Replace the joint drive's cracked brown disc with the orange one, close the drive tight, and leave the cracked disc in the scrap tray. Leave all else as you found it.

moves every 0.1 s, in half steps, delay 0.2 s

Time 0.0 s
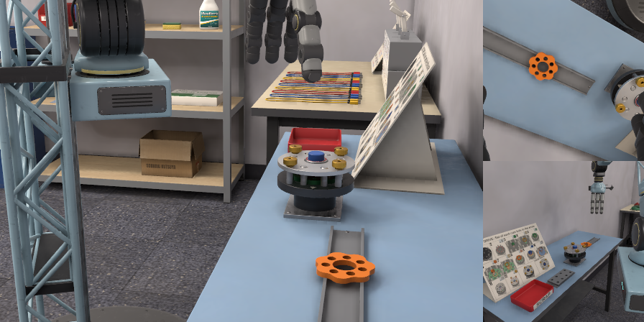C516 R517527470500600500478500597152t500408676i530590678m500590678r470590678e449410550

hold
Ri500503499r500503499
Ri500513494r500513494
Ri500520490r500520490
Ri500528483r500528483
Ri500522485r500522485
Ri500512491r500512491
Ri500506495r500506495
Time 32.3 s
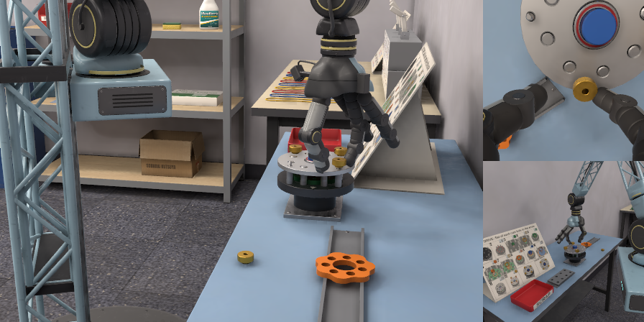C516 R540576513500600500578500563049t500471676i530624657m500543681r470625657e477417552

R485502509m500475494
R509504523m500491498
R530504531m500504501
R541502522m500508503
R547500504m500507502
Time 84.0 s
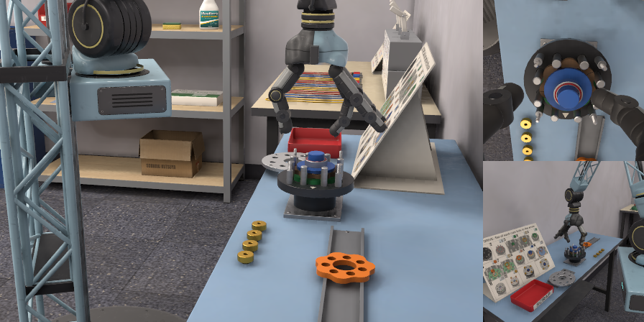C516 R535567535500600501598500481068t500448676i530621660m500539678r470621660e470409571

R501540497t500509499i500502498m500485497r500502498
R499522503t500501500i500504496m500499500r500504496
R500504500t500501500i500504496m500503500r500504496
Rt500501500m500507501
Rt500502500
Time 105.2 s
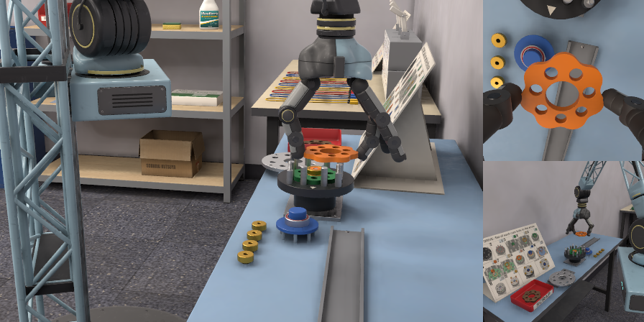C516 R537566498500600500600500494081t500446676i530596676m500550678r470602674e474416553

R494516614503512501500
R498536581503508501500
R498554543
R498552513
R500530500
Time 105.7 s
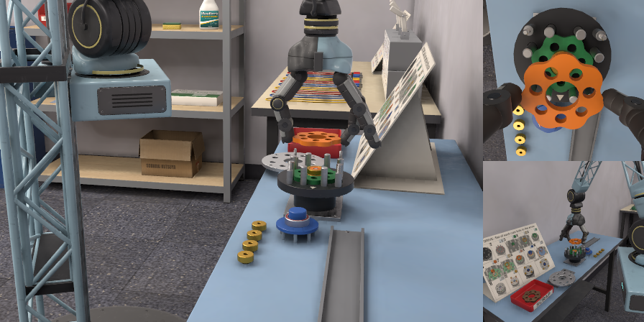C516 R536570529500600499598500482081t500446676i530596676m500550678r470601674e473411567

hold
hold
hold
hold
R502502499502502499500
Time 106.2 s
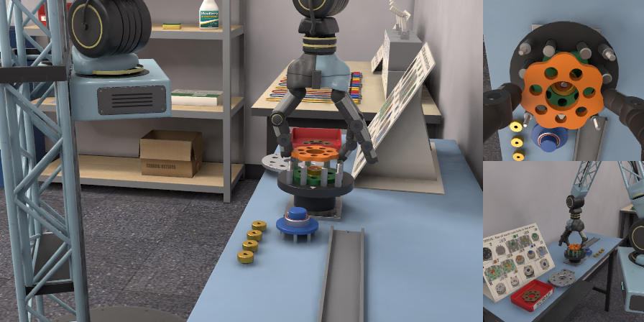C516 R535577531500600500598500482081t500446676i530596676m500550678r470601674e477413565

R503504498503502501500
R503508498503502501500
R502510499
R500512500e505506485
R500512500
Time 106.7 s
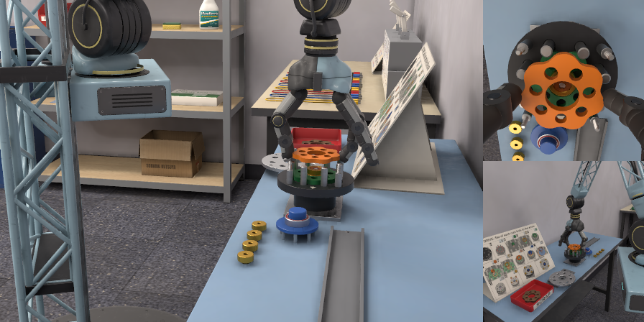C516 R536577530500600502598501481081t500446676i530596676m500550678r470601674e478414564

R500512500
R500512500
R500512500
R500512500
R500512500
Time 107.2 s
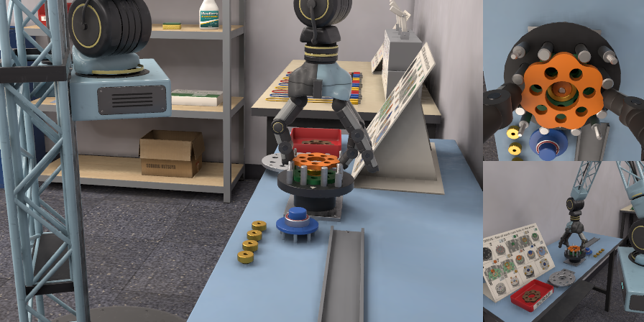C516 R536581530500600502598500481081t500446676i530596676m500550678r470601674e480415561

R498512501
R500512500
R500512500
R500508500
R500504500
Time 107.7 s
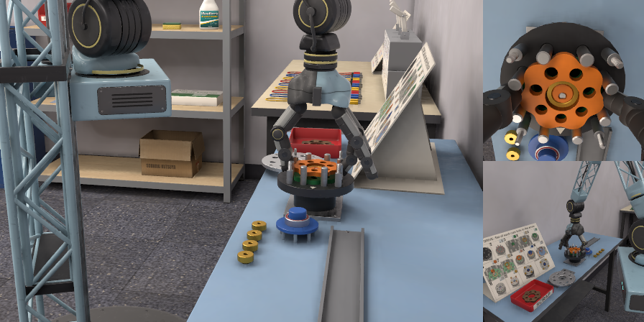C516 R536584530500600502598500481081t500446676i530596676m500550678r470601674e482417560

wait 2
R500500500t500507500i500499500m500489499
Rt500502500m500497500
Rt500499500i500501500m500501500
Ri500501500
Rt500499500
R500494500t500499500m500501500
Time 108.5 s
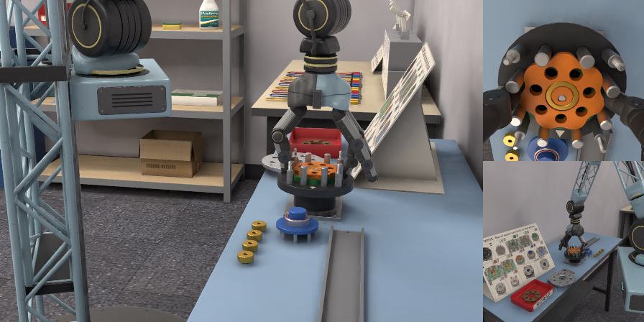C516 R536585530500600502598500481084t500444676i530596676m500551678r470601674e482417559

R500462500t500497500m500503500
R500428500t500495500i500510494m500507500r500509495
R497414495t500497500i500516490m500505500r500513491
R493428485t500499500i500520487r500516489
R485452453i500516489r500510492
R475472421i500511492r500509493
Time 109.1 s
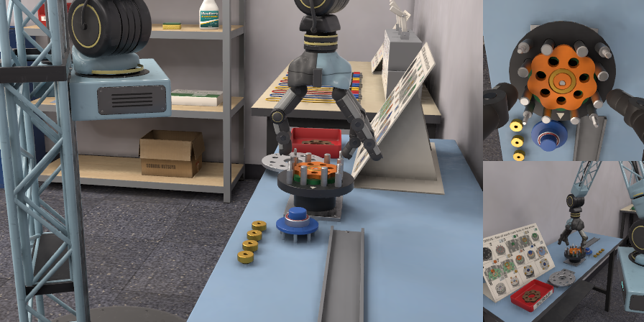C516 R536573530500600501598500481093t500440676i530604672m500557678r470610669e475412564

R466490401i500508494
R466502399498500501500i500505496r500505496
R469514411r500505496
R475524424i500501499r500505496
R480542440r500504496
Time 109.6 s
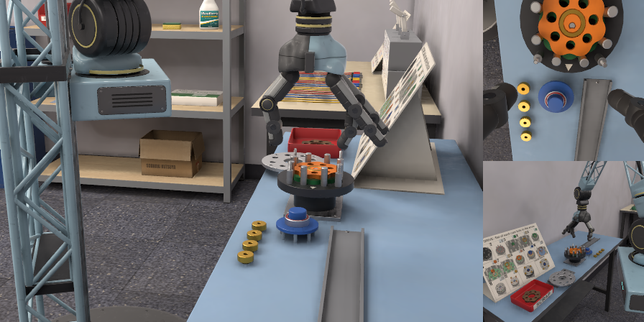C516 R530567512500600502598500481094t500440676i530623658m500557678r470619662e469412560

R485554453497500499500r500503497
R490568471
R494570483
R496548493
hold
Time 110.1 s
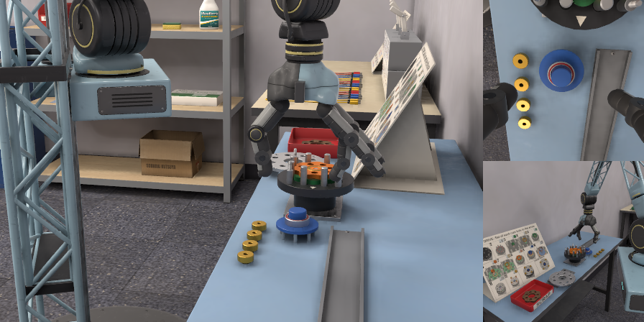C516 R525578498500600501598500481094t500440676i530624657m500557678r470624657e474418548

hold
R501498502
hold
hold
R497508502t500501500m500498500
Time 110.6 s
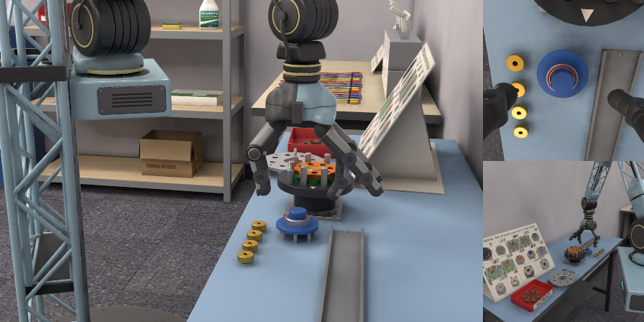C516 R525584497500600500598500481094t500440676i530624657m500557678r470624657e477420545

R496516500t500505500m500495500
R496522500t500508500m500491500
R499520498t500511500m500489500
R500522500t500510500m500489500
R500522500t500510500m500489500
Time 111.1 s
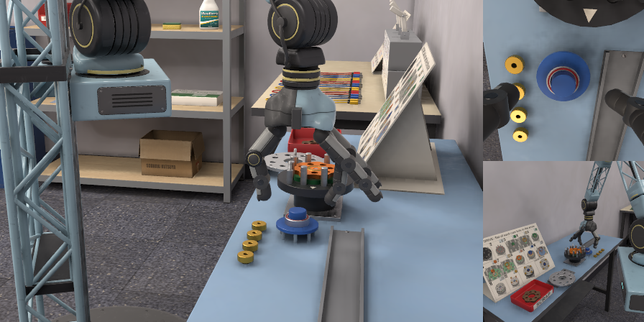C516 R524586497500600500598500481086t500444676i530624657m500553678r470624657e478422544

R500522500t500511500m500490500
R500518500t500510500m500495500
R500512500t500505500m500496500
Rt500501500m500499500
Rt500506499i500498502m500489498r500498502
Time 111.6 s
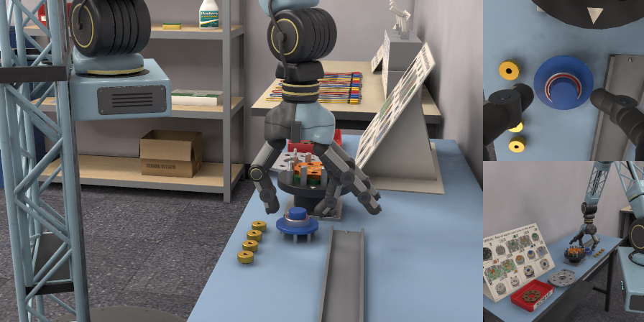C516 R524592497500600500598500481056t500458676i530624657m500538678r470624657e481424541

R500500500t500501500i500501499m500499500r500501500
Rt500505499i500499500m500494499r500499501
Rt500502500i500501499m500500501r500501499
Rt500505500m500496500
Rt500507501m500493501r500502498
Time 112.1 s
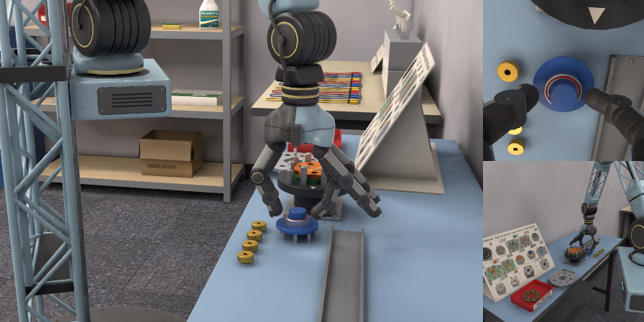C516 R524592497500600500598500481046t500463675i530624658m500532677r470624657e481425540

Rt500510500m500490500
Rt500511500m500489500
Rt500511500m500495500
Rt500501499i500499501m500496498
Rt500505497i500494505m500488495r500499500
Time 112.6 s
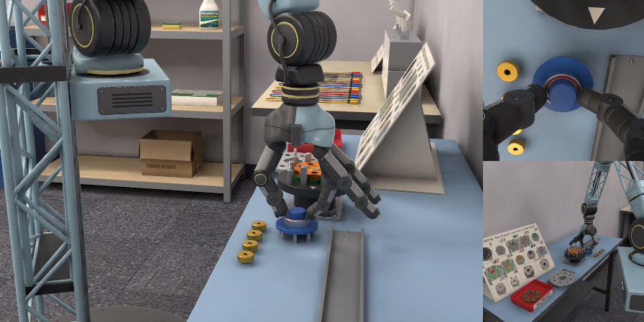C516 R524592497500600500598500481027t500472676i530625657m500523678r470622660e481425540

Rt500509496i500493506m500480492r500495504
Rt500511496i500492506r500493506
Rt500513496i500492506m500480493r500494505
Ri500492506r500495503
Ri500492505r500496503
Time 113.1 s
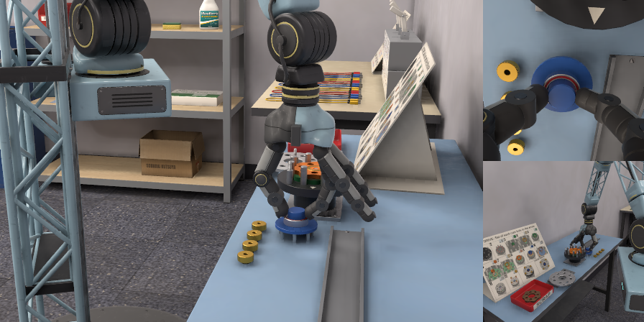C516 R524593497500600500598500481025t500473675i530618662m500521677r470614666e481425540

R498496501i500492505r500498501
R498484501i500492505
R500466500i500492505
R500436500i500492505r500497502
R500406500i500494503r500495503
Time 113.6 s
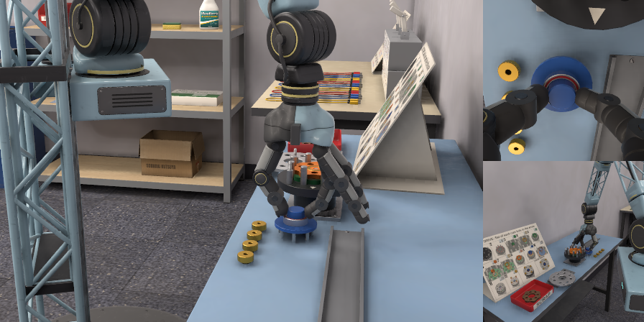C516 R524592497500600500598500481024t500474675i530606671m500521678r470608670e480424541

R501390506
R504394514
R509412527i500497501r500498501
R515428540
R519446559
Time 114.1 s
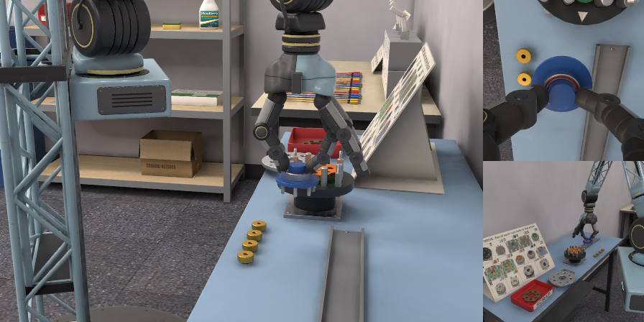C516 R524570498501600500598499481024t500474675i530597675m500521678r470603673e470414553

R525464572r500498501
R529482590
R537494606
R537510606r500498501
R529526583
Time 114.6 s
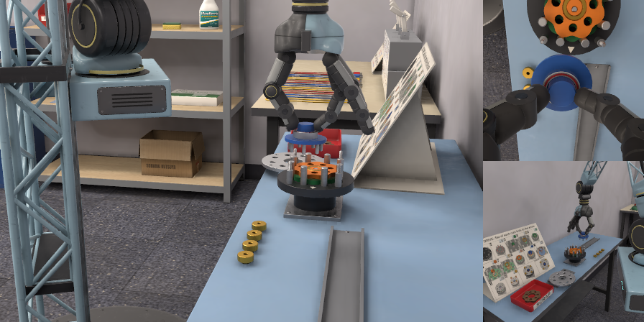C516 R529558513500600500598500481024t500474675i530595676m500521678r470601674e465408566

R516546549
R508564521e537520473
R501556506
R497532499
R499506498
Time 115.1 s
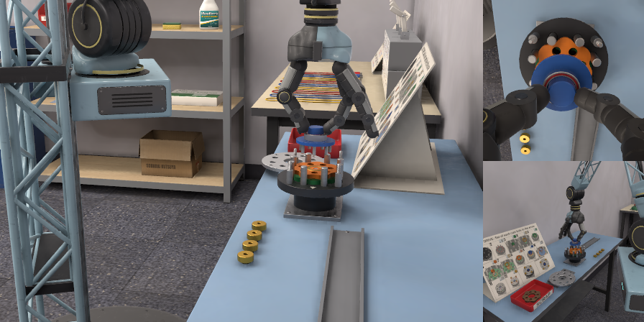C516 R536566531500600500598500481024t500474675i530595676m500521678r470600675e470409569

hold
hold
hold
hold
R502498499503500501500
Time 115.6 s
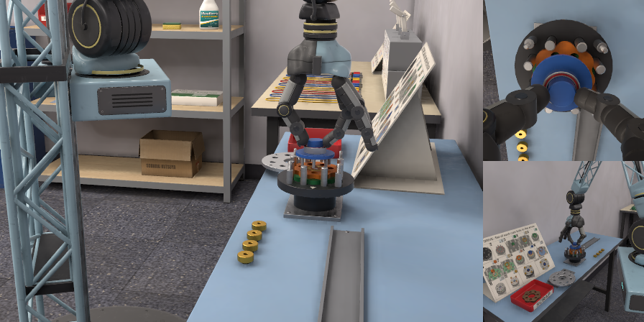C516 R535570530500600500598500481024t500474675i530595676m500521678r470599675e472411566

R503500493505500501500
R502502492507502500500
R501508495
R500510500
R501512502
R500512500
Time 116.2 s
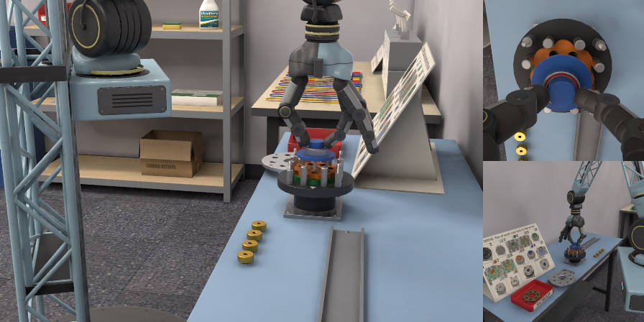C516 R536571529500600504598501480024t500474675i530595676m500521678r470599675e473412564

R498512501
R498510501
R500510500
R500510500
R500512500
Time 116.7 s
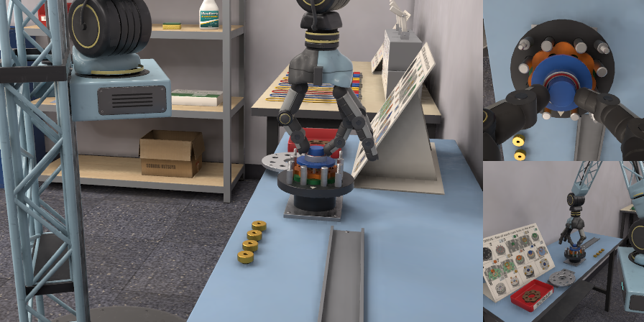C516 R536574530500600504598501480024t500474675i530595676m500521678r470599675e475413562

R500510500
hold
hold
hold
Rt500511496m500484494r500499500
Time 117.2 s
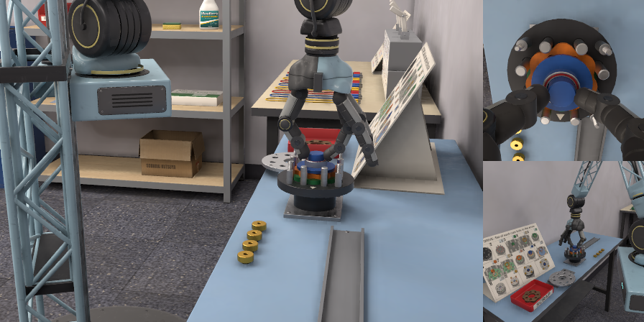C516 R536577529500600504598501480024t500474675i530595676m500521678r470599675e477414561

Rt500505499m500493498
Rt500499500m500500501r500501500
Rm500501500r500501500
Rt500499500
R499496503t500499500m500501499
R499474503t500498500m500502500
R500450507t500494500i500507497m500508500r500506497
R498446524t500491500i500517491m500512500r500513492
R496462547t500488500i500517490m500513500r500513492
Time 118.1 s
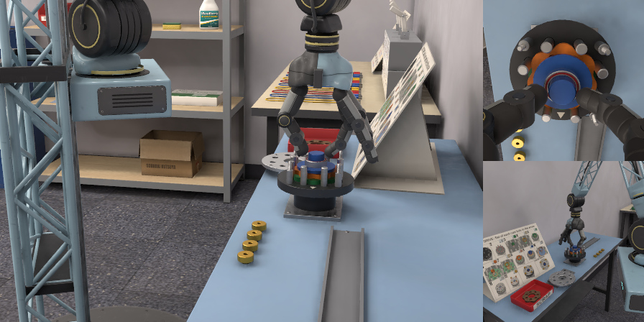C516 R536574530500600504598501480030t500471676i530595676m500524678r470600675e475413562

R495480564498500501500t500488500i500516489m500512500r500510493
R495490569t500488500i500514489m500511500r500509493
R493496570t500488500i500511491m500511500r500506495
R495500569t500487500i500507494m500512500r500507494
R493500570t500487500i500504497m500512500
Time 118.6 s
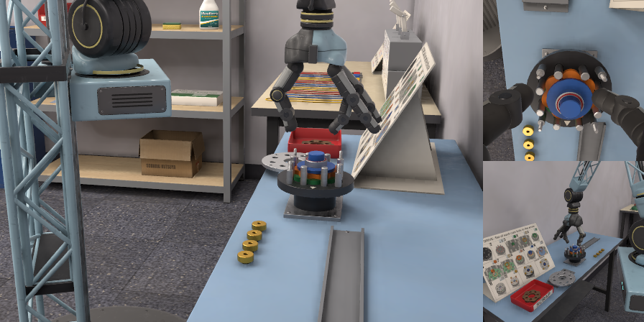C516 R535566543500600503598501480063t500456676i530619661m500542678r470614666e468408572

R494500571500498500500t500487500m500512500
R493500572t500487500m500511500r500504497
R494500571500500500500t500488500m500511500r500505496
R494502571t500488500m500511500r500505496
R494502571500500500500t500488500m500512500r500505496
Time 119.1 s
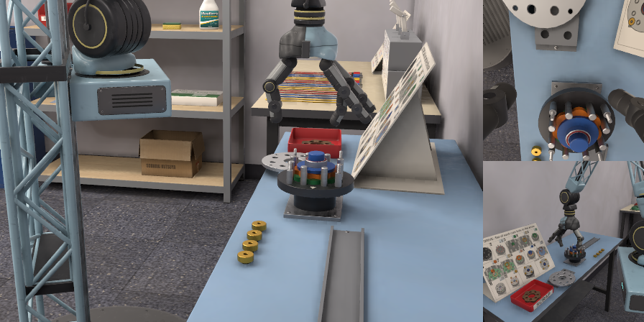C516 R533567560500600502598501481099t500437676i530625657m500559678r470617663e466406579

R493506570t500486500m500512500r500505496
R493512570500500500500t500487500m500512500
R494524567500500500500t500488500m500511500
R494532562t500489500m500511500
R496542554500500500500t500492500m500510500
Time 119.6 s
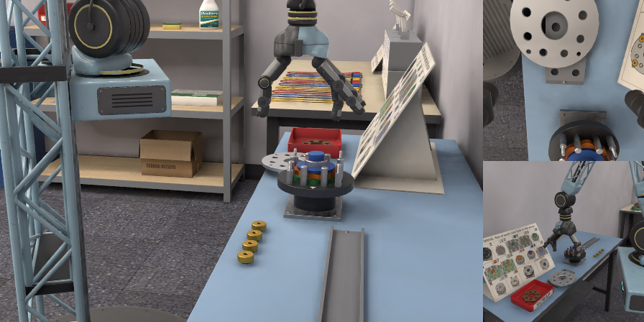C516 R532568578500600501598500480136t500419676i530625657m500578679r470624658e464405585

R498550546t500494500
R497558537500500500500
R498562527
R499566517
R500564507499500498500e568532496
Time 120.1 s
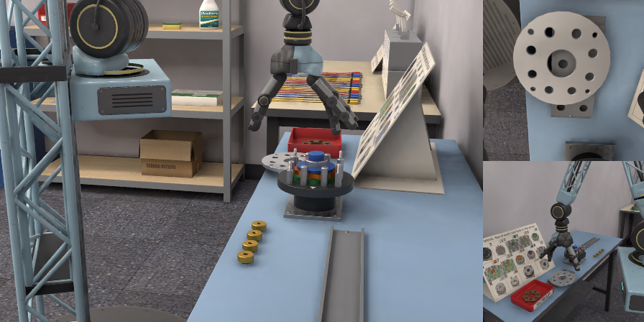C516 R531580590499600500598501480152t500408676i530625657m500590678r470625657e475408588

R499542503e545522496
R498516501e518508498
Re501500502
hold
hold
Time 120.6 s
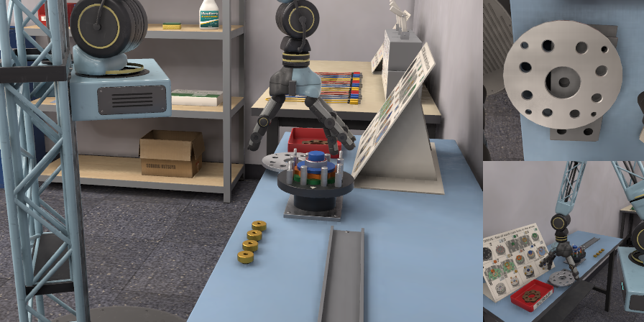C516 R531591591500600500598500480152t500408676i530625657m500590678r470625657e488414588

R498520501
R498540504
R499548503
R501534502
R500518500
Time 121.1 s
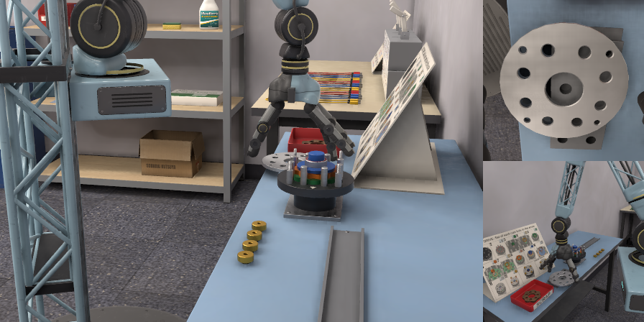C516 R530596592500600500598500480152t500408676i530625657m500590678r470625657e492416588

hold
hold
hold
Rt500503500m500497500
Rt500507500m500494500
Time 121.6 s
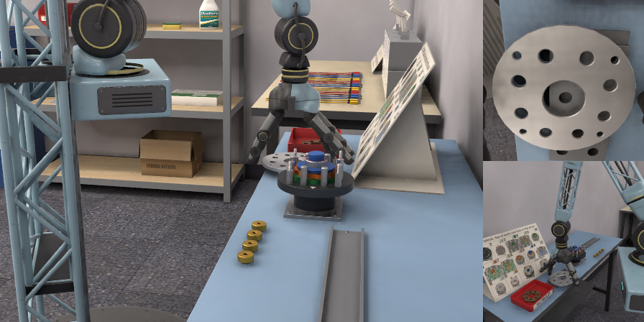C516 R531599592500600500598500480152t500408676i530625657m500590678r470625657e497419589

Rt500509499m500491499
Rt500510499m500490499
Rt500508500m500495500
Rt500501501i500498502m500495502r500498502
Rt500507504i500493506m500483505r500494505
Rt500515505i500493506m500471505r500493506
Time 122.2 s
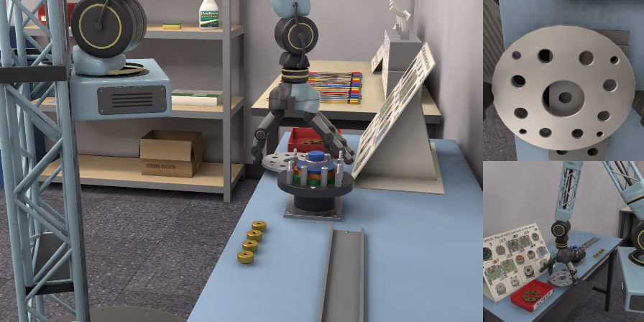C516 R531599592500600500598500480138t500418676i530625657m500580678r470625657e497419589

Rt500517504i500492506m500471504r500493506
Rt500519503i500492506m500471503r500492506
Ri500492506r500492506
R500498500i500492505m500470503r500492506
R500486500i500492505r500492505
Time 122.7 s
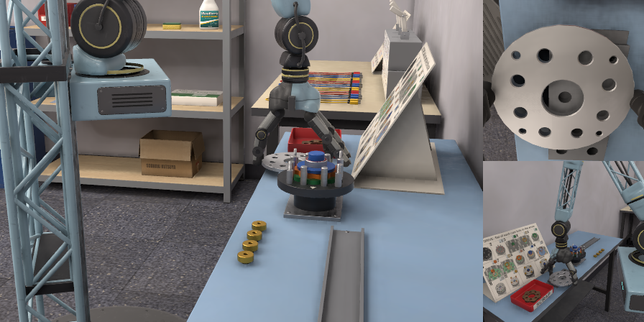C516 R531599592500600500598500480136t500419678i530615665m500578679r470616664e497419589

R499464498i500492505r500494504
R500436496i500492505r500497502
R500410488i500493504r500497502
R501402478i500496502r500498501
R502408468
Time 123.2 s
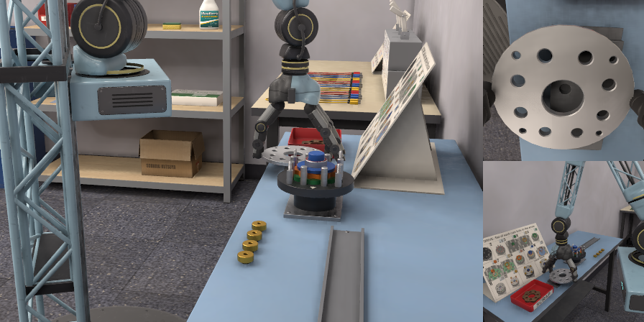C516 R531593592500600500598500480136t500419677i530603673m500578679r470606671e490415588

R503424456i500498501
R506438445r500498501
R506452433
R507464423
R508478406i500499500r500498501
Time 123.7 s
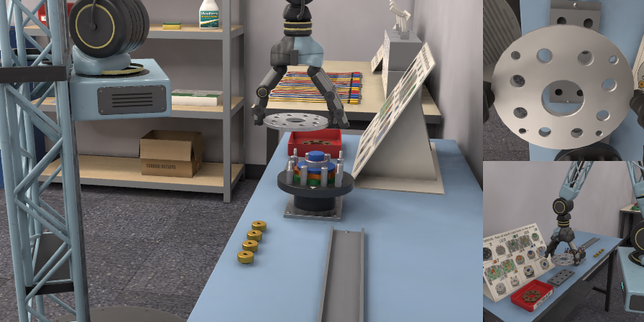C516 R531572583501600500598499480135t500419677i530598675m500578679r470604673e468406586

R509488389
R509496373
R512498362i500498501r500498501
R510502363498500501500
R511510372
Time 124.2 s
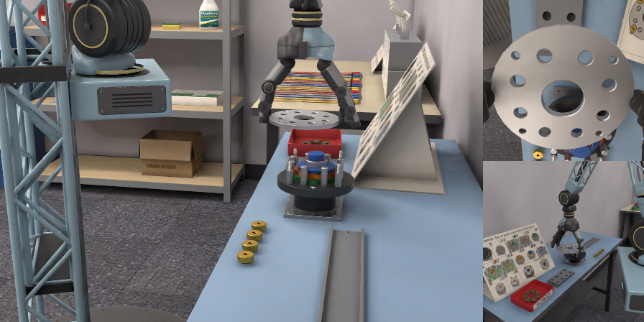C516 R533567558500600501598500480135t500419677i530597676m500578679r470601674e466406579

R508526402e530524442
R505544443
R501544478
R502524496
R501504502
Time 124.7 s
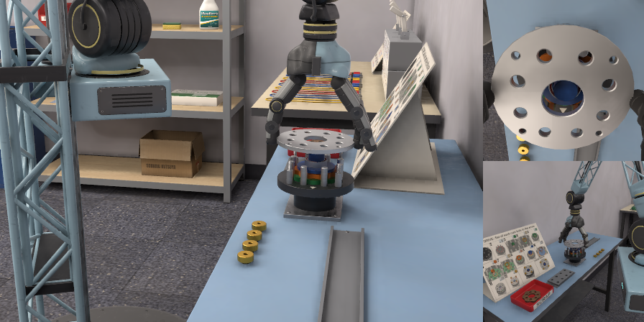C516 R535572531500600501598501480135t500419677i530595677m500578679r470600675e473412565

hold
hold
hold
R501500502499500498500
R501502502
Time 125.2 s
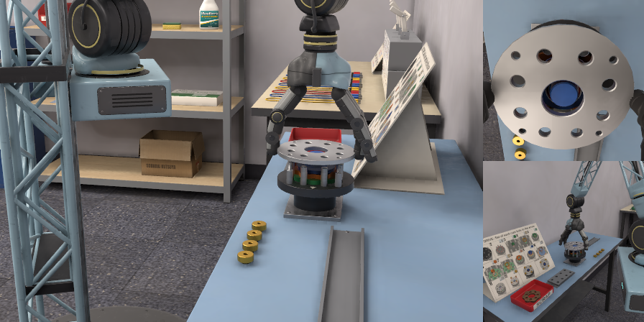C516 R536576530500600500598500480135t500419677i530595677m500578679r470600675e475413563

R501506502
R500508500
R500510500
R498510501
R498512501
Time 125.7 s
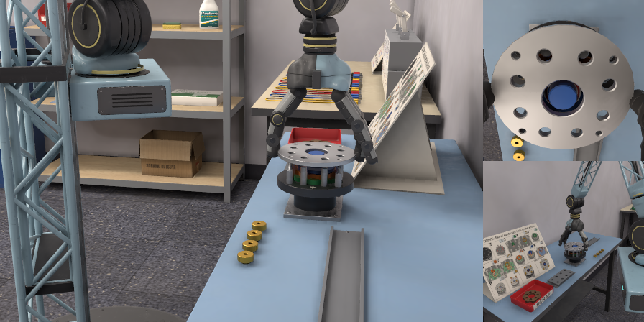C516 R536577530501600500598499480135t500419677i530595677m500578679r470600675e476413563

R500512500
R500510500
R500508500
R500508500
hold
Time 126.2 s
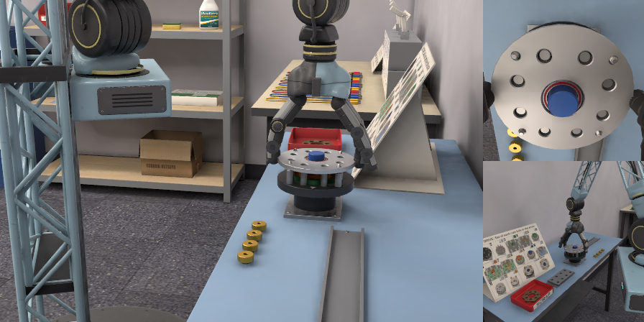C516 R536580531501600500598499480135t500419677i530595677m500578679r470600675e478415562

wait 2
Rt500512503m500482503r500499500
Rt500503501m500496501r500499500
Rt500499500m500501500r500501500
Rr500501500
Rm500501500
R500498500t500500501
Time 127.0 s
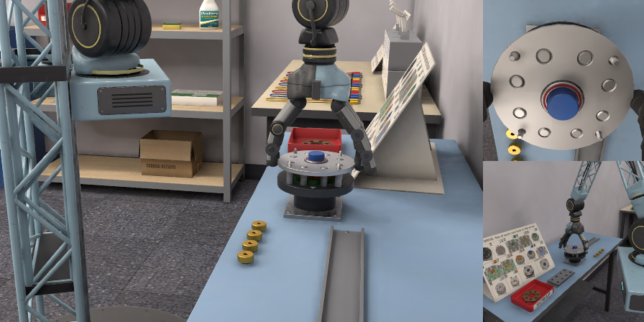C516 R536581530501600500598499480139t500417677i530595677m500579679r470600674e479415561

R498486501t500497501m500503501
R500474500t500494500i500512493m500507500r500510494
R500458500t500494499i500517491r500514491
R500454500t500497499i500519488m500504499r500514491
R500466500i500517488r500513491
R498486501500500500500i500513490r500512491
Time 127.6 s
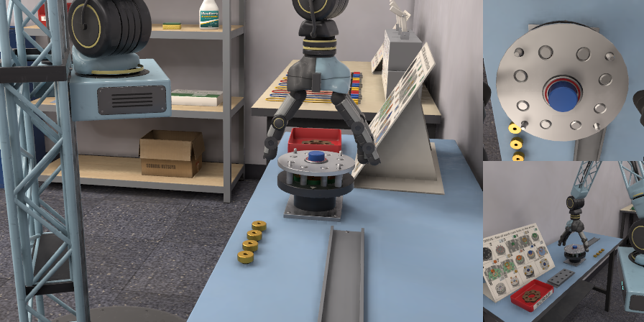C516 R536577531501600500598499480152t500411677i530604672m500586679r470607670e476413563

Ri500509493
Rt500499500i500505496r500505495
Rr500503497
R495492496t500503500m500497500
R487480487t500507500m500494500
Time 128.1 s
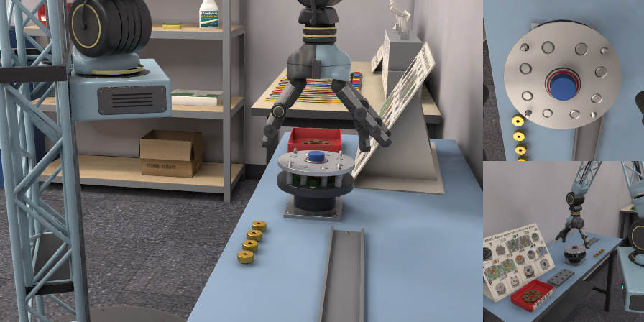C516 R536572531501600499598499480152t500410676i530623658m500587678r470622660e473411565

R477474477t500510500m500491500
R470480469t500510499m500490499
R465490465t500509499m500490499
R463494462t500507499m500490499
R463498462t500506500m500490500
